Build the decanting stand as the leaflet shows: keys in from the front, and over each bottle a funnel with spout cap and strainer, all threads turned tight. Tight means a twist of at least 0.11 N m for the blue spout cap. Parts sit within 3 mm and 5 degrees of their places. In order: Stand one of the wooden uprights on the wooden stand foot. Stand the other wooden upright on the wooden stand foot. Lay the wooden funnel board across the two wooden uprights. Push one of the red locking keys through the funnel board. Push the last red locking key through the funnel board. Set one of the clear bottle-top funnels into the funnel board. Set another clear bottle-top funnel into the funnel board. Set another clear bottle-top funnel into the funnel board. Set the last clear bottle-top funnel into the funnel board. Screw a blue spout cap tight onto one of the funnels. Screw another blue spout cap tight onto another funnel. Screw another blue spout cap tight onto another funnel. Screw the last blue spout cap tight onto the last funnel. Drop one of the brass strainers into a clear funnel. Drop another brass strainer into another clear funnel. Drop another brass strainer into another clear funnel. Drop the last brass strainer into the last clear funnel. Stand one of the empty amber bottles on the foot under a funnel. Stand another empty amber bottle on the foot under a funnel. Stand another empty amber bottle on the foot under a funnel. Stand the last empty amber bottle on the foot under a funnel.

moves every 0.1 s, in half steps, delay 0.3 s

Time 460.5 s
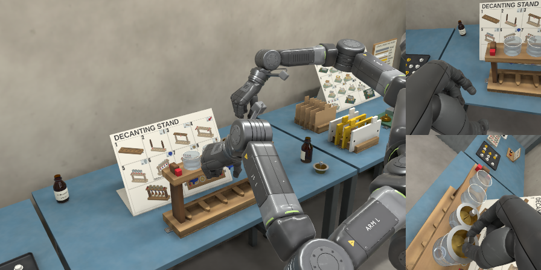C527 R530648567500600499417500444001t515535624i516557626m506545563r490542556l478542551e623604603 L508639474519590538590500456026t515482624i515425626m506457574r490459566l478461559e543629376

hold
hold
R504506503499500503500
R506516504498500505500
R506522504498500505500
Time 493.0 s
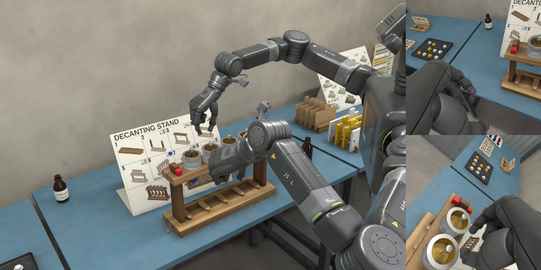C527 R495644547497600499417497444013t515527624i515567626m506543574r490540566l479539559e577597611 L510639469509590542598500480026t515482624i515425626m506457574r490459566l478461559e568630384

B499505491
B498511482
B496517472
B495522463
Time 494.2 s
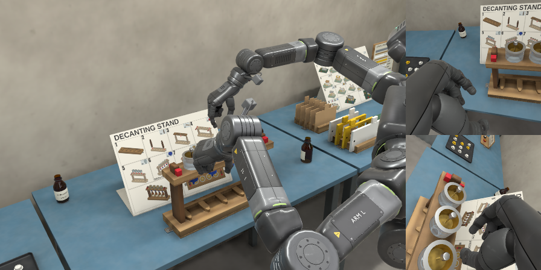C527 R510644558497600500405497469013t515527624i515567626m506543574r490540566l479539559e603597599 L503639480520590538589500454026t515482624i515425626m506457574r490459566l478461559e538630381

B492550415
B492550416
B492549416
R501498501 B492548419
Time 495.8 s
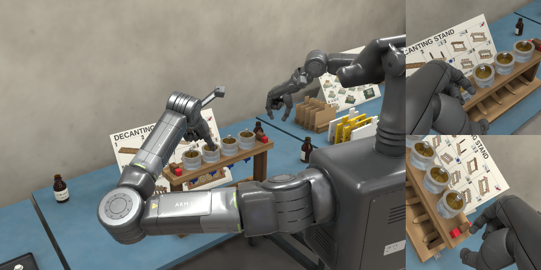C527 R557644566498600502410497543013t515527624i515567626m506543574r490540566l479539559e655597529 L498639514540590514533500406026t515482624i515425626m506457574r490459566l478461559e455630420

hold
hold
hold
hold
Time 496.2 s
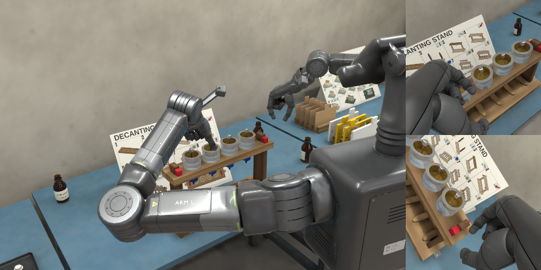C527 R558644566498600502410497543013t515527624i515567626m506543574r490540566l479539559e655597528 L499639514540591514532500405026t515482624i515425626m506457574r490459566l478461559e455630421

hold
R520510515497510509500t500499500i500501500
R536524529494522517500t500493500i500507500
R548534540492530523500t500492500i500508500
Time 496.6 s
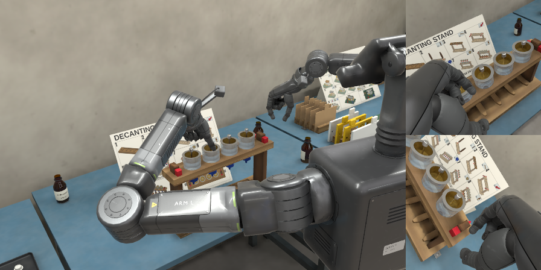C527 R558644566498600502410497543013t515527624i515567626m506543574r490540566l479539559e655597528 L499639514540590514532500405026t515482624i515425626m506457574r490459566l478461559e454630420

R548534540492530525500
R547534542492530525500
R545536541492530525500e543528492
R545536541492532525500e539524490
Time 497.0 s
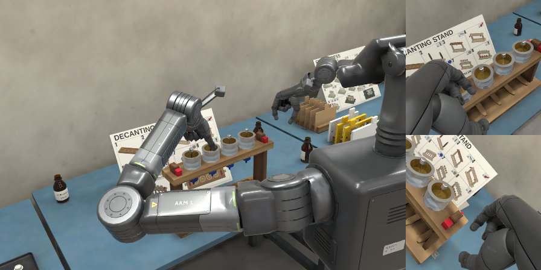C527 R564650572486599499418489557023t515520624i515574626m506543574r490540566l479539559e661601528 L499639514540590514532500405026t515482624i515425626m506457574r490459566l478461559e454630421

R548536540492532525500e540526488
R550536540492532525500e536526489
R548536540492530525500e531530490 Le500502500
R545534541492530525500
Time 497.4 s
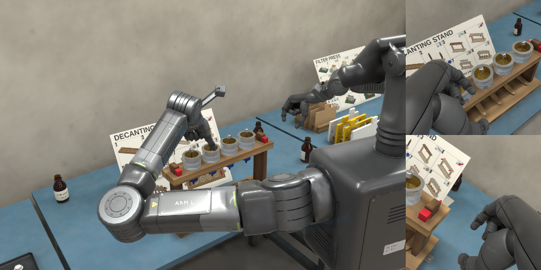C527 R572657581469595498436481574025t515519624i515575626m506543574r490540566l479539559e671607526 L499639514540590514532500405026t515482624i515425626m506457574r490459566l478461559e454629420

R545534541492530525500
R546538539492532523500
R548536540492532525500
R546536539492532525500
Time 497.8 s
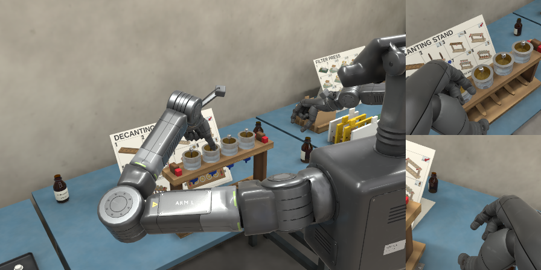C527 R581664590452588500457477587025t515519624i515575626m506543574r490540566l479539559e678613524 L499639514540590514532500405026t515482624i515425626m506457574r490459566l478461559e455630421

R546536539492532525500
R544536538492532525500
R546536539492532525500
R544536538492532525500
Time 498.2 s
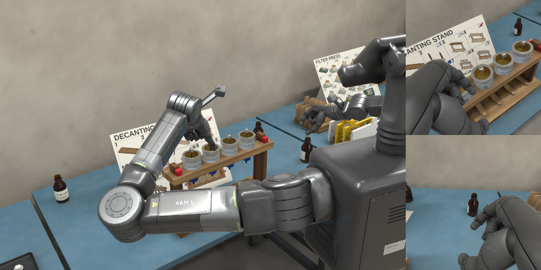C527 R590672598439579507482477596025t515519624i515575626m506543574r490540566l479539559e682621522 L499639514540590514532500405026t515482624i515425626m506457574r490459566l478461559e455630421

R544536538492532525500
R544536538492530525500
R544536538492532525500
R544536538492532525500
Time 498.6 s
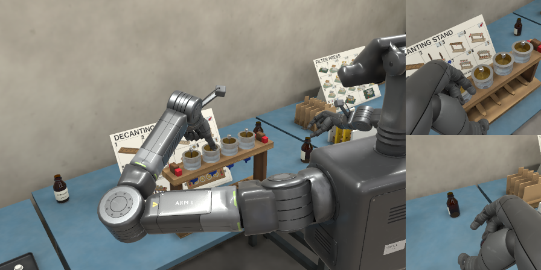C527 R598680607429568517507483598025t515519624i515575626m506543574r490540566l479539559e684634520 L499639514540590514532500405026t515482624i515425626m506457574r490459566l478461559e454630421

R540536537492532525500
R537534534492528523500
R533528528494524519500
R520512515497514509500
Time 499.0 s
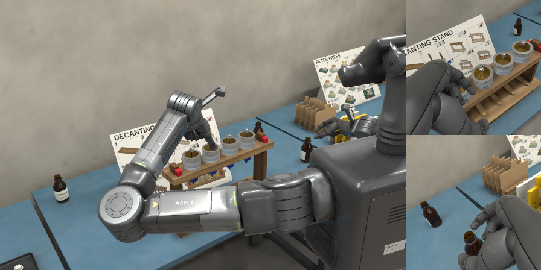C527 R607687616423557529531492595025t515519624i515575626m506543574r490540566l479539559e683646517 L499639514540590514532500405026t515482624i515425626m506457574r490459566l478461559e454630421

R507504504499506504500
hold
hold
hold
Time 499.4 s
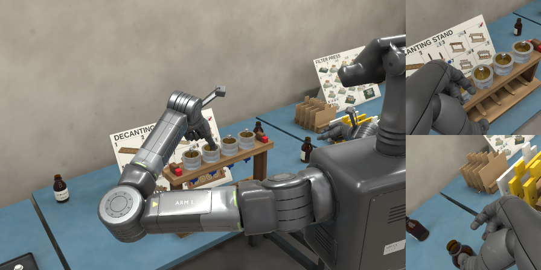C527 R612692621422550538544500590025t515519624i515575626m506543574r490540566l479539559e680655515 L499639514540590514532500405026t515482624i515425626m506457574r490459566l478461559e455630421

hold
R499496497
R495496496
hold
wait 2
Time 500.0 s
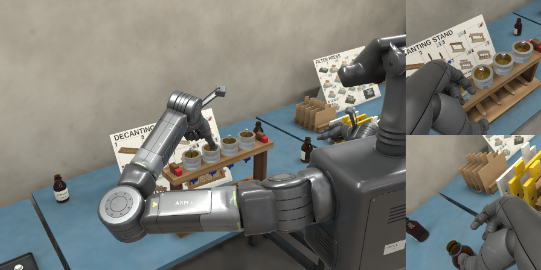C527 R612692621422550538544500590025t515519624i515575626m506543574r490540566l479539559e679655515 L499639514540590514532500405026t515482624i515425626m506457574r490459566l478461559e455630421

R487508506
R472516514
R462522519e456510519
R462520519e454508518
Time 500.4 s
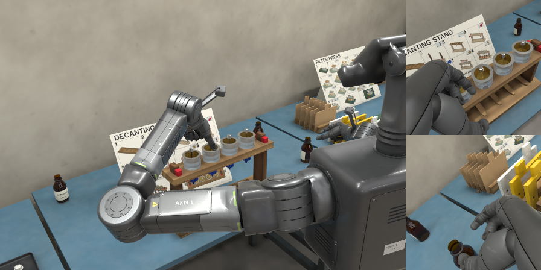C527 R611692621422550538544500590025t515519624i515575626m506543574r490540566l479539559e679655515 L499639514540590514532500405026t515482624i515425626m506457574r490459566l478461559e455630421

R467518516e457510515
R475514511e465508509
R488508504
hold
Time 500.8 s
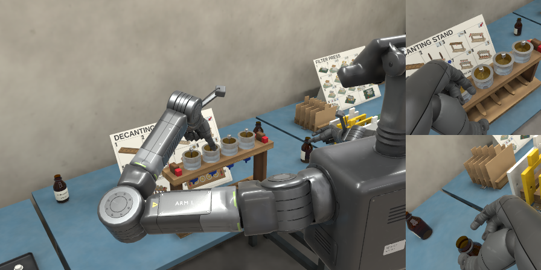C527 R604697625422550538544500590025t515519624i515575626m506543574r490540566l479539559e671657518 L499639514540590514532500405026t515482624i515425626m506457574r490459566l478461559e454630421

hold
hold
hold
hold
R502498501
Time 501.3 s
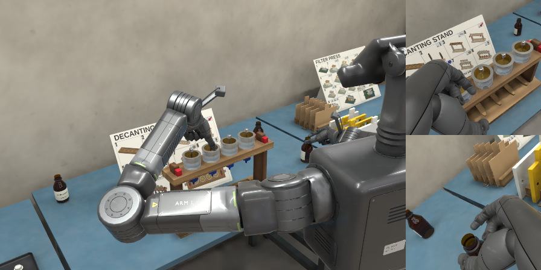C527 R601699626422550538544500590025t515519624i515575626m506543574r490540566l479539559e666658520 L499639514540590514532500405026t515482624i515425626m506457574r490459566l478461559e454630421

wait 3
Rt500505500i500494500
hold
Rt500505500i500494500
Rt500504500i500494499
Rt500503500i500494499
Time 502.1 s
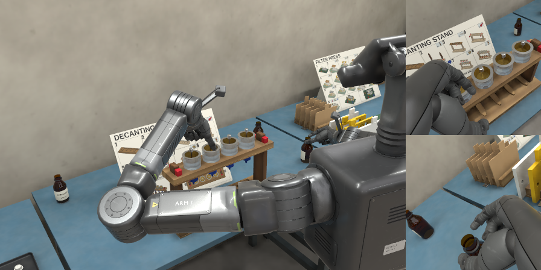C527 R601699627422550538544500590024t515520624i515574626m506543574r490540566l479539559e666658520 L499639514540590514532500405026t515482624i515425626m506457574r490459566l478461559e454630421

Rt500503500i500495500
Rt500503500
Rt500504500i500497500
Rt500504500i500495500
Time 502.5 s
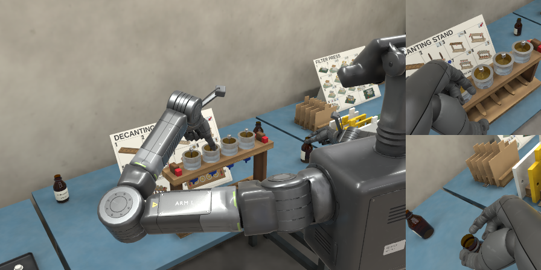C527 R601699627422550538544500590014t515525624i515566625m506543574r490540566l479539559e666658520 L499639514540590514532500405026t515482624i515425626m506457574r490459566l478461559e454630421

Rt499500500i500499500
Rt500507498i501492497m500500499r500500499
Rt501516495i502485494m500500497r500500497l500500498
Rt502522493i503480492l501500497
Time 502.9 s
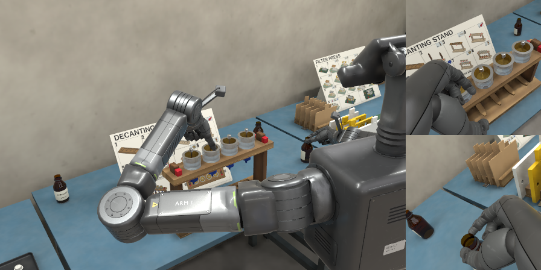C527 R601699627422550538544500590010t515528624i515563626m506543574r490540566l479539559e666658520 L499639514540590514532500405026t515482624i515425626m506457574r490459566l478461559e454630421

Rm500500497r500500497
R501484496m500500497r500500497l501501497
R499460496m500500497
R490444480500504500500m500500497r500500497l500500498
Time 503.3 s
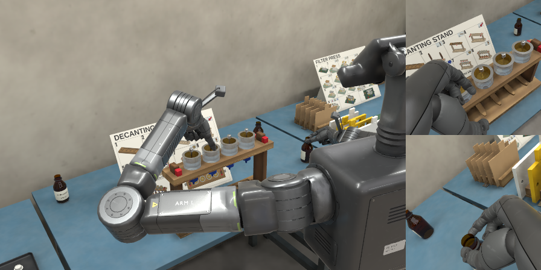C527 R601699627422550538544500590008t515529624i515561625m507543572r490540564l479539558e666658520 L499639514540590514532500405026t515482624i515425626m506457574r490459566l478461559e454630421

R470444452501508498500m500500497r500500497l500500498
R454454425501512498500e522528474
R445462413502514501500t503520493m500500497r500501497l500501498e510532476
R443468408501516503500e499534478
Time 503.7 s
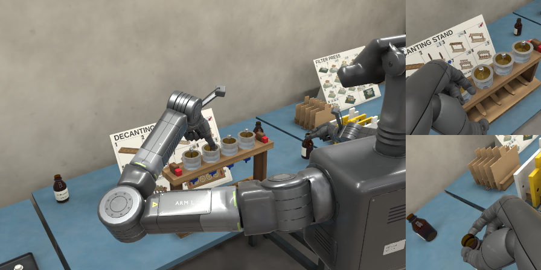C527 R601693625422550539545500589008t514529624i515561625m507544568r490540561l479540555e669657520 L499639514540590514532500405026t515482624i515425626m506457574r490459566l478461559e454630421

R440470403499516502500e489534483
R440470405500516500500m500501498r500501499l500501499e476532490
R438472403500516500500e464532494
R438478405500516500500e453534495
